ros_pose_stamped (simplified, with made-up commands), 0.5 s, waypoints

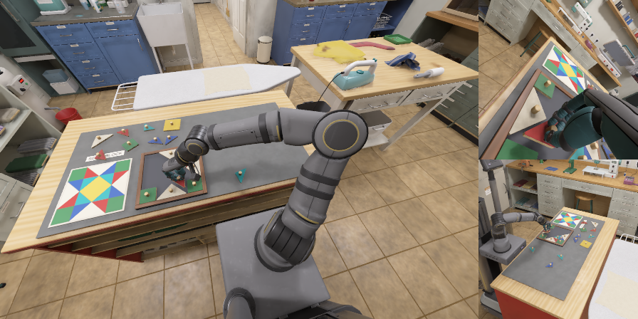R 334 280 70, 1 3 -100, 28 96 3, 8, tips 12 28 105, 18 48 106, 3 49 105. Base. Head -14 54. Camera 10 141 574, 56 -14 -81, -25 -97 0
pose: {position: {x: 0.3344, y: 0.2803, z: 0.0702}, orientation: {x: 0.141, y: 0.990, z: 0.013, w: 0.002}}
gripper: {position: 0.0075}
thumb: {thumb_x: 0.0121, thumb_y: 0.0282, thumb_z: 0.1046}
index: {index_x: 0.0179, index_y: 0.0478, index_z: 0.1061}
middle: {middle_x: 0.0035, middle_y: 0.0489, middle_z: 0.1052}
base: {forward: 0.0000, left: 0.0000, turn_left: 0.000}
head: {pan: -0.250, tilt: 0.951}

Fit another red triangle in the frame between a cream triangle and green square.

pose: {position: {x: 0.3341, y: 0.2822, z: 0.0580}, orientation: {x: 0.151, y: 0.988, z: 0.007, w: -0.009}}
gripper: {position: 0.0000}
thumb: {thumb_x: 0.0125, thumb_y: 0.0304, thumb_z: 0.1043}
index: {index_x: 0.0176, index_y: 0.0454, index_z: 0.1054}
middle: {middle_x: 0.0036, middle_y: 0.0483, middle_z: 0.1053}
base: {forward: 0.0001, left: -0.0001, turn_left: 0.000}
